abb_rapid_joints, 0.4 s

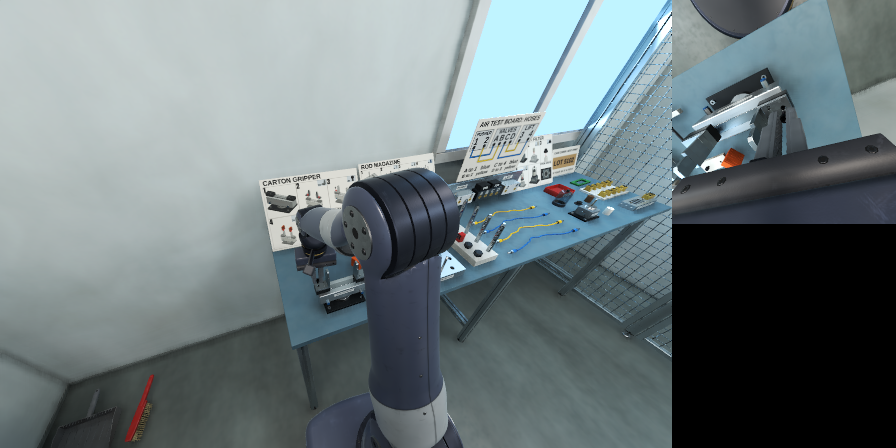R joints -13 27 93 0 61 -166, 463 93 990, -1 0 -100, 2 100 0, 8. Torso joints 512. Base. Camera 25 135 1550, 76 -17 -62, -22 -98 0
MoveAbsJ [-13.0,26.8,92.9,-0.1,60.7,-166.0], vmax, fine, tool0;
g_MoveTo 8.4;
Set_torso [512.2];
Set_base [0.0,0.0,0.0];

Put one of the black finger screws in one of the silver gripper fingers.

MoveAbsJ [-12.8,28.1,94.0,-0.1,58.3,-166.2], vmax, fine, tool0;
g_MoveTo 0.0;
Set_base [-0.1,0.2,0.0];
